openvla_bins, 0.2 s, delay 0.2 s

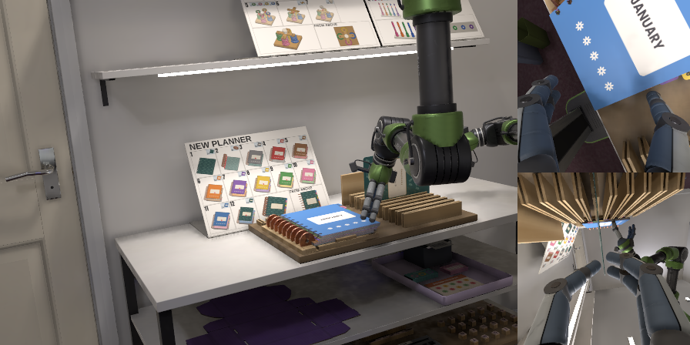R 553 -54 1736, -84 37 -40, 47 13 -87, 7, tips 0 -13 145, 12 12 146, -12 11 146. L 290 114 1504, -29 96 -2, 16 7 98, 126, tips 0 72 145, 12 -72 147, -12 -71 147. Base. Camera 1295, -8 -98 -21

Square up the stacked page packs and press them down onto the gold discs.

128 128 128 128 128 128 14 128 128 128 128 128 128 128 128 128 127 128 128 128 128 128 255 128 128 128 128 128 128 128 128 128 128 128 128
